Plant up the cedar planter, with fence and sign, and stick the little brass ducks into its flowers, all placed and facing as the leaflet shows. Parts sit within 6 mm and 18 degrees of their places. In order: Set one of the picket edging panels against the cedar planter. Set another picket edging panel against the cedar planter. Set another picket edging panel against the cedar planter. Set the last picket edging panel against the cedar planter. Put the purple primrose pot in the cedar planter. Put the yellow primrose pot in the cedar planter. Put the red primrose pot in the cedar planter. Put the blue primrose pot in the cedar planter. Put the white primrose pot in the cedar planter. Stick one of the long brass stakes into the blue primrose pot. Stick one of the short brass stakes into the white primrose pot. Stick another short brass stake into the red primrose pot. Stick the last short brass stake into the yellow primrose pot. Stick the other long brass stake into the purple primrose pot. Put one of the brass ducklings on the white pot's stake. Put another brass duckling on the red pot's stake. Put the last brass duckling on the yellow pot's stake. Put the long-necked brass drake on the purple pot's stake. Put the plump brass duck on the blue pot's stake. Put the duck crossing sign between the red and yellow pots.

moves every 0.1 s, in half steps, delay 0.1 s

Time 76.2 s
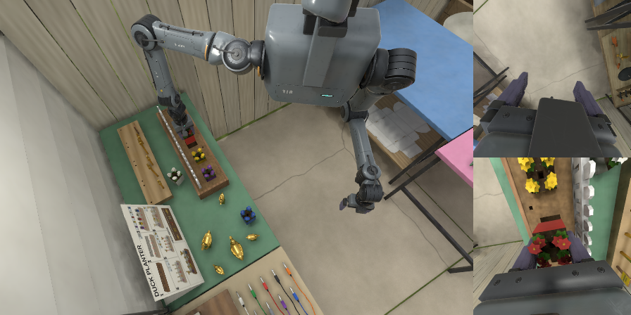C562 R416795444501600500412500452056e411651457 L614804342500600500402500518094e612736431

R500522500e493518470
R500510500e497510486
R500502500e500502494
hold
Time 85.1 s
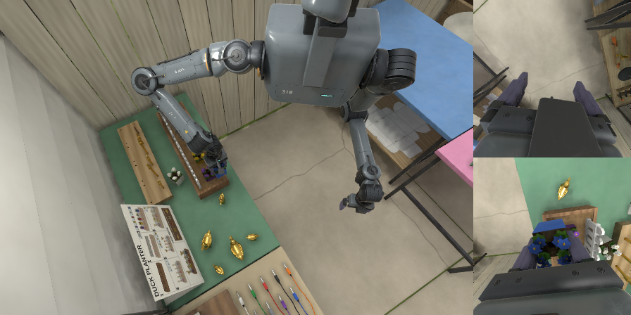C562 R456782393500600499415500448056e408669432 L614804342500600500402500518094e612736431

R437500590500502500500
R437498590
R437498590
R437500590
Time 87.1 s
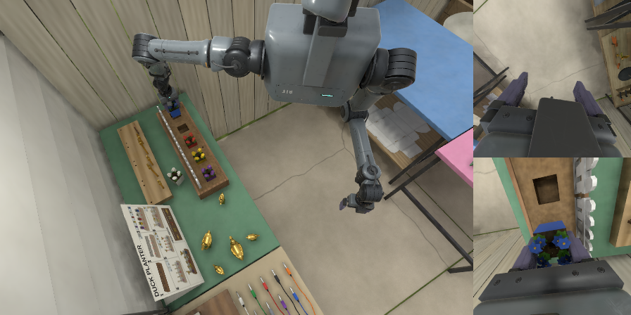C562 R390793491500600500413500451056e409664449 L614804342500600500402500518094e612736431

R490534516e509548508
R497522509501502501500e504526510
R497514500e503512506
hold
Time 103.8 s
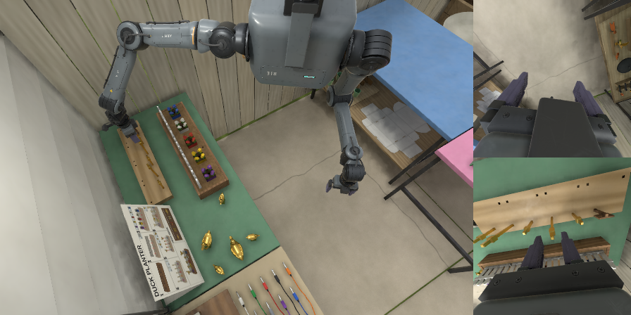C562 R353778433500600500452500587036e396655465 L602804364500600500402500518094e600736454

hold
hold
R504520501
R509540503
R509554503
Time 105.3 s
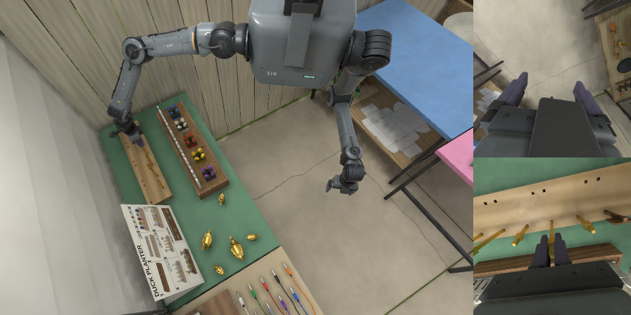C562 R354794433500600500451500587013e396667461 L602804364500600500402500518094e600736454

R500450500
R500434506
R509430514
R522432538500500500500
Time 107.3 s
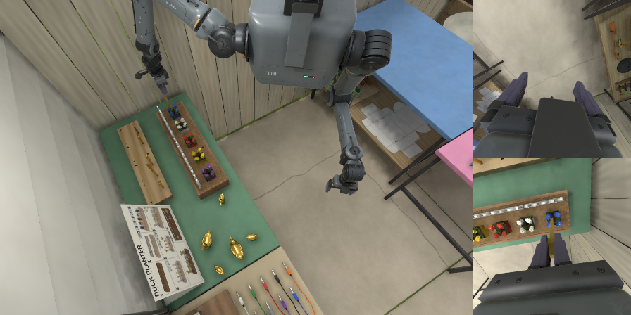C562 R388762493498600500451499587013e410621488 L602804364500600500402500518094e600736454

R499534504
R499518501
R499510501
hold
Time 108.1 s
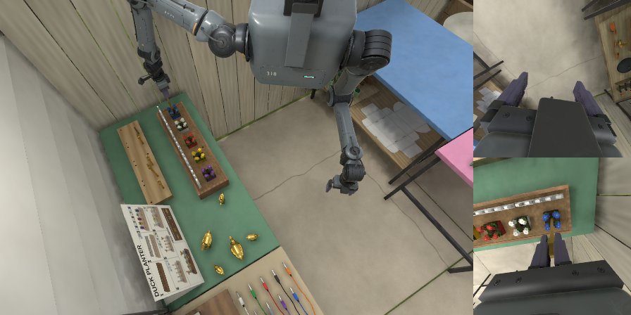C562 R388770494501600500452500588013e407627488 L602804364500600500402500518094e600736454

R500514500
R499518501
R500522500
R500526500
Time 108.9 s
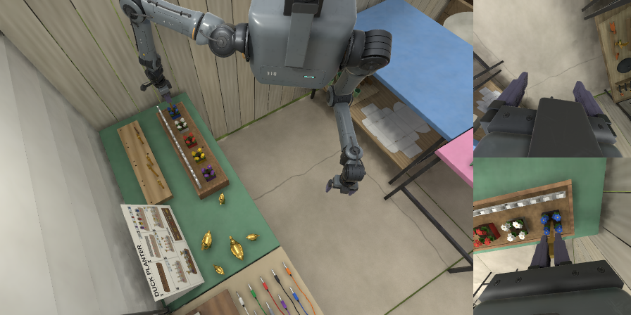C562 R388782494504600501452501588013e402638483 L602804364500600500402500518094e600736454

R500514500
hold
hold
R500502500500500500518
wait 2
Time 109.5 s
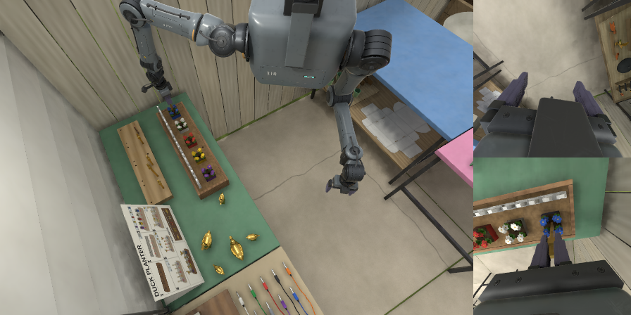C562 R388784494504600501452501588013e401640483 L602804364500600500402500518094e600736454

hold
hold
hold
R500496500
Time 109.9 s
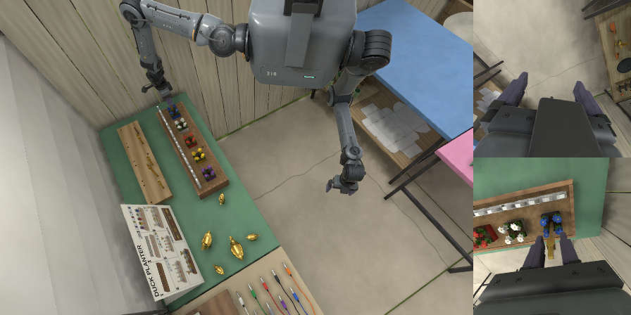C562 R388784494504600501452501588031e401640483 L602804364500600500402500518094e600736454

R500474500
R497448500
R493426496501500501500e530430527
R486420486501500504505
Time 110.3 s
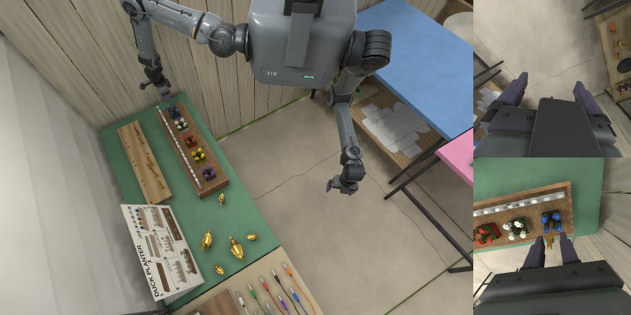C562 R388774494503600501452500588031e405630486 L602804364500600500402500518094e600736454

R464450465503500511500
R443490444504500513500
R436518431500500503500
R433532432497500494500
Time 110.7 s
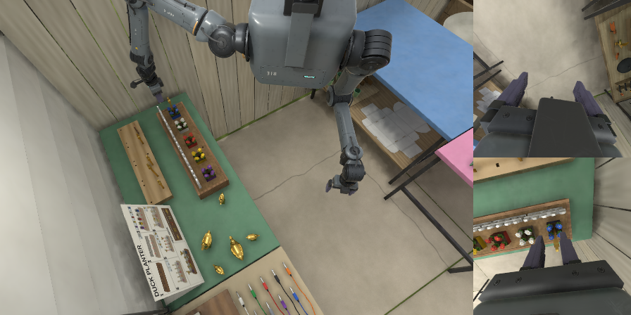C562 R377769483497600503452496588036e405628485 L602804364500600500402500518094e600736454

R433536434496500493500
R436536434497500494500
R434536433
R434536433
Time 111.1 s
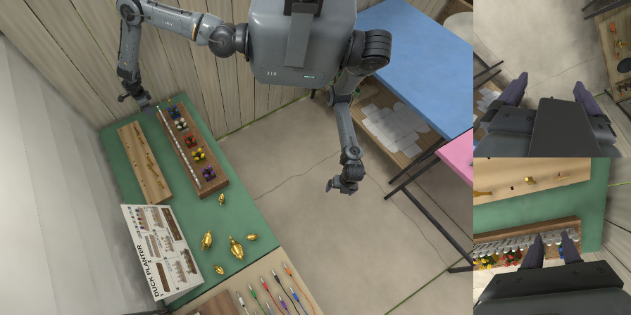C562 R362777468501600501452500588036e399641477 L602804364500600500402500518094e600736454

R434536433499498501500
R436536434
R443536441
R451534450500500503500
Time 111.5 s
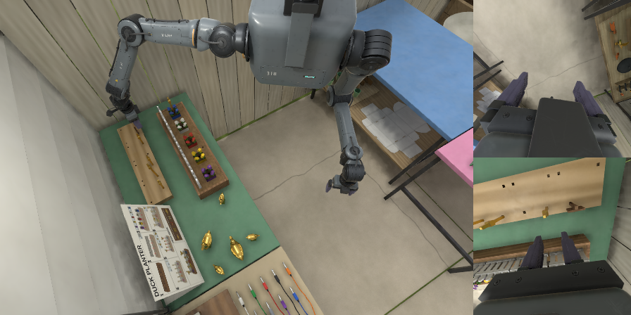C562 R347785454501600500451501587036e396657468 L602804364500600500402500518094e600736454

R469530469
R487526487
R496518499
R500510500
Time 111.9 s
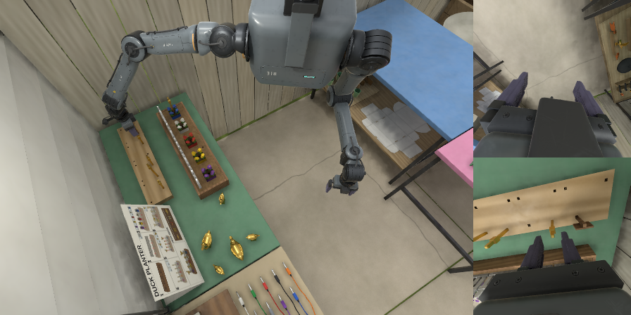C562 R343791450500600500451500587036e396665463 L602804364500600500402500518094e600736454

hold
hold
hold
R500520503
R503542506
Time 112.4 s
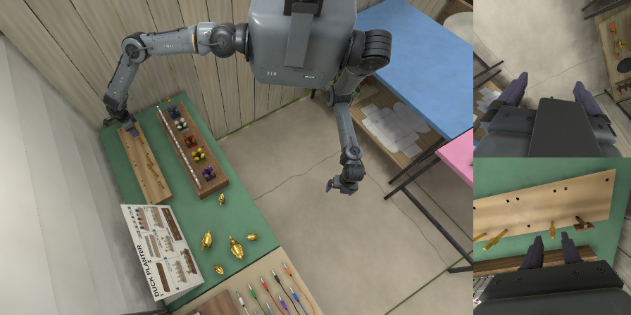C562 R343791450500600500451500587036e396667462 L602804364500600500402500518094e600736454

R506556503
R501558501499500501464
R500548500
R501532501
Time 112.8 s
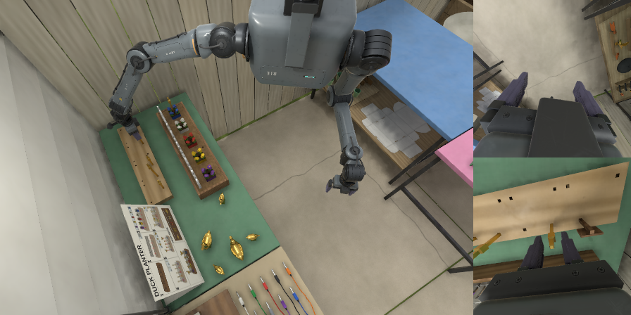C562 R344803451500600500451500587036e398678458 L602804364500600500402500518094e600736454

R500514500
hold
hold
hold
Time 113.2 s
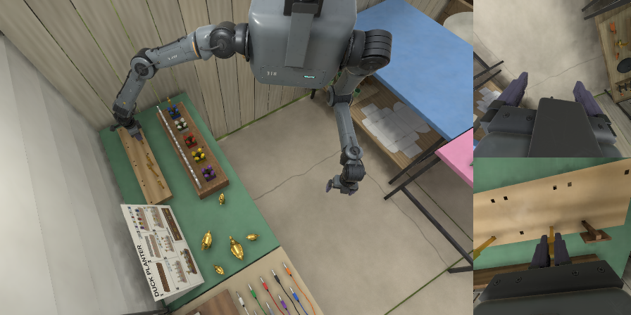C562 R344806451500600500451500587013e399680457 L602804364500600500402500518094e600736454

hold
R499474499
R500448500
R506432503
R518426507
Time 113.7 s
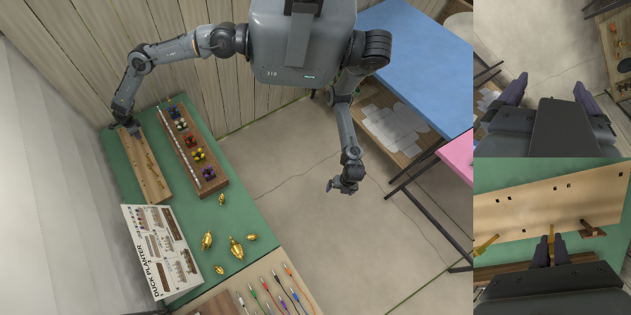C562 R344799451499600500451500587013e396669461 L602804364500600500402500518094e600736454

R544426515
R567428520
R578432523500500500500e513406558
R581434523500500503500e522414561
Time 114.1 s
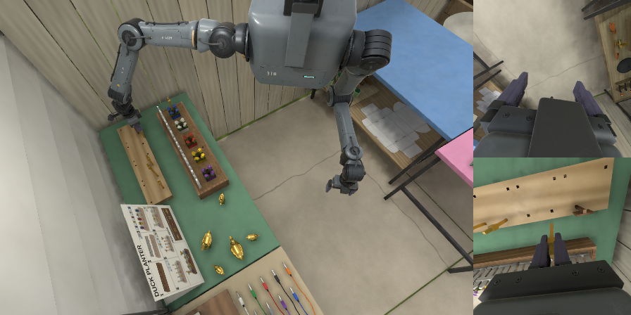C562 R355783454499600500451499587013e397648473 L602804364500600500402500518094e600736454

R584436523500500508500
R584438523502500513500
R585444522502500513500
R587452523502500513500
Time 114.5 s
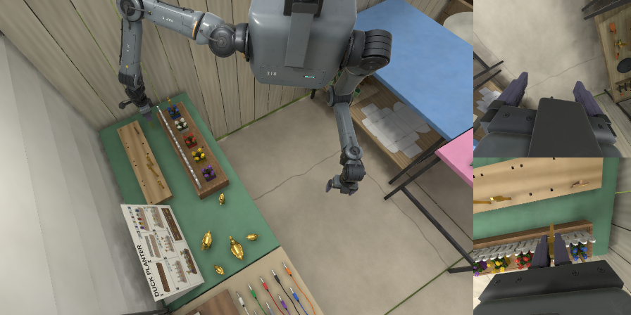C562 R374768459490600501451495587013e405629484 L602804364500600500402500518094e600736454

R595470526502500510500
R598490529501500504500e520476520
R585516527500500492500
R564540526498500482500
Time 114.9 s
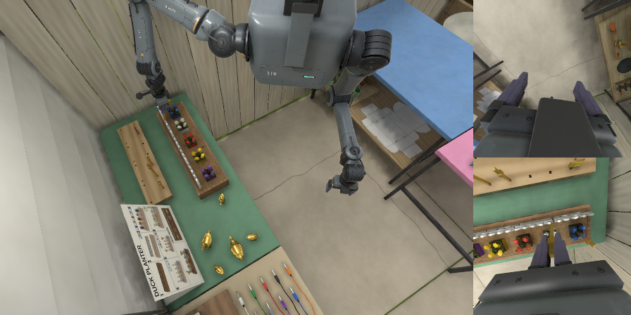C562 R394764465485599502452491587013e409623488 L602804364500600500402500518094e600736454

R541566521498500479500
R523578514497500480500
R510564507
R501540501500500497500
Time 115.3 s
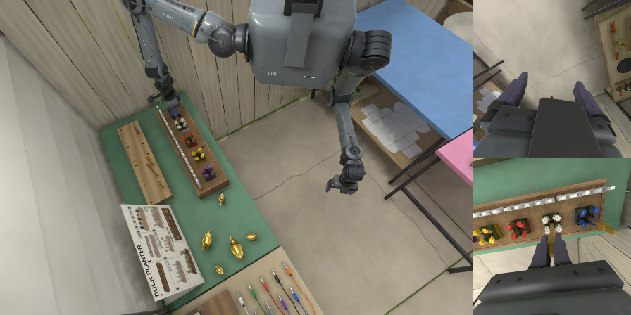C562 R402778469500600500451500587013e402635483 L602804364500600500402500518094e600736454

R500520500
R500510500
hold
hold
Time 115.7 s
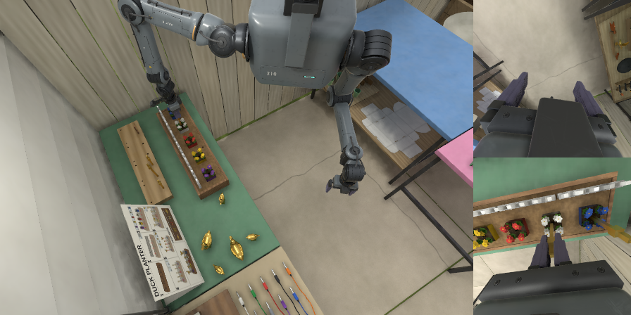C562 R403783469500600500451500587013e401638481 L602804364500600500402500518094e600736454

hold
R499506501501500499500
R499514501503502494500
R499516501
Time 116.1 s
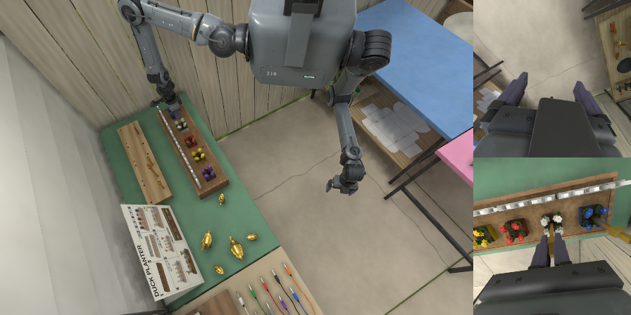C562 R402784469501600501451500587013e401640480 L602804364500600500402500518094e600736454

R500518500
R500522500
R500526500
R500530500
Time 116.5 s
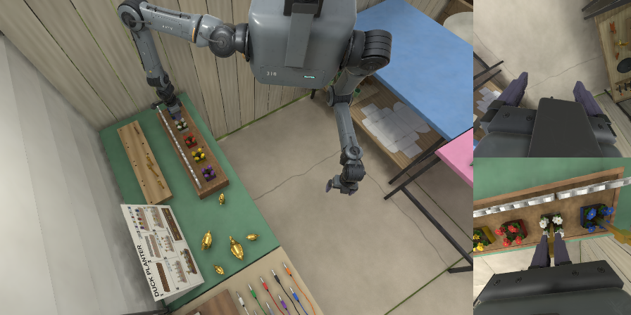C562 R402788469503600501452500588013e399644478 L602804364500600500402500518094e600736454

R500534500
R500532500
R500524500
R500512500
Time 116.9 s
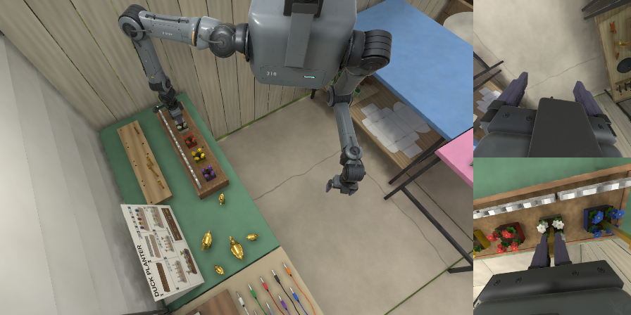C562 R402795469503600501452500588013e397651474 L602804364500600500402500518094e600736454

hold
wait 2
R500502500500500500519
hold
hold
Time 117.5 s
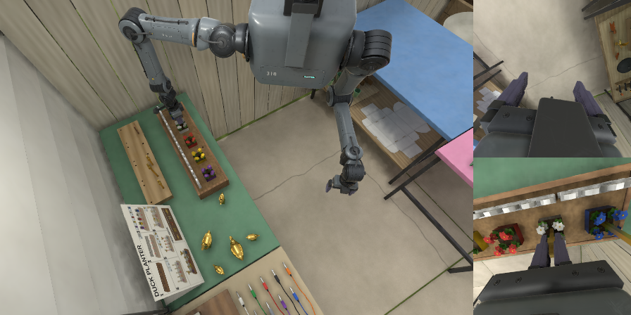C562 R402796469502600501452500588015e397651474 L602804364500600500402500518094e600736454

hold
hold
R500500500
R500486500
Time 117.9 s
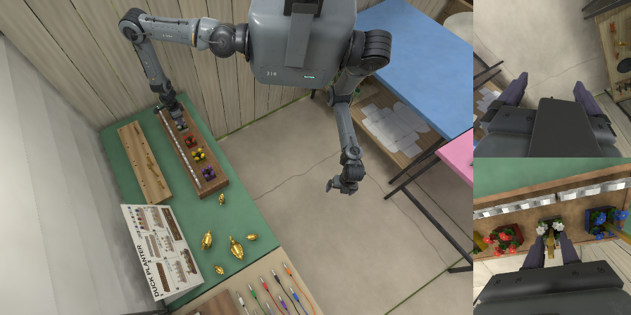C562 R402796469502600501452500588032e397651474 L602804364500600500402500518094e600736454

R500460500
R497444500e515450534
R497446500
R501462499
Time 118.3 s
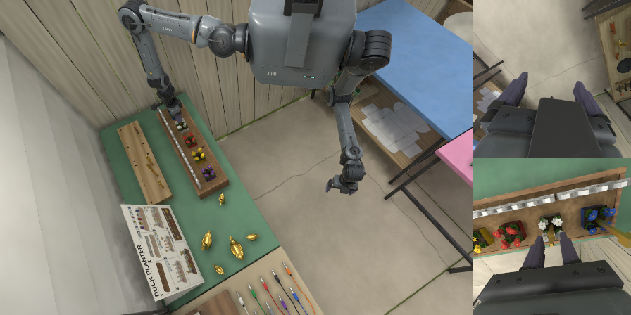C562 R402786469502600501452500588032e400642480 L602804364500600500402500518094e600736454

R500482500
hold
hold
hold
R500496500 L500496500
